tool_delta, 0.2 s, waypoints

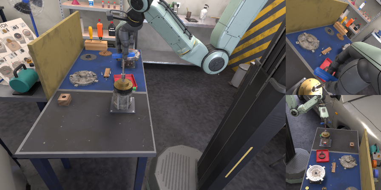R -60 280 654, 1 100 -2, -37 2 93, 12, tips 19 39 148, 31 68 150, 7 70 150, -14 52 68. Base. Camera 582, 6 61 79, 100 -9 0

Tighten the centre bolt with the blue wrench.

R499499499500500479488t503519494i498489496m500491496r500500500 B500500500
